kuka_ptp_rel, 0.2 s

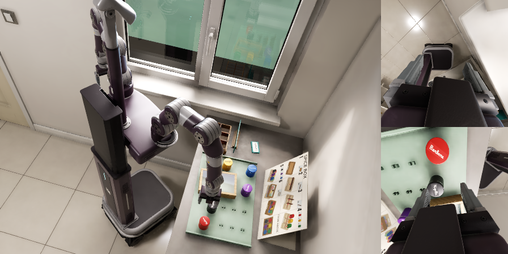R joints 86 28 43 96 2 13 52, 85 -515 116, 1 1 -100, -64 76 0, 72. L joints 80 11 34 125 1 10 -2, 102 432 196, 0 -1 -100, 98 -20 0, 94. Torso joints 815. Base. Camera -528 -895 1544, 46 43 -77, 76 -65 9

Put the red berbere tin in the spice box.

R: PTP_REL {A1 5.96, A2 4.66, A3 -3.01, A4 -6.29, A5 0.43, A6 4.77, A7 1.43}
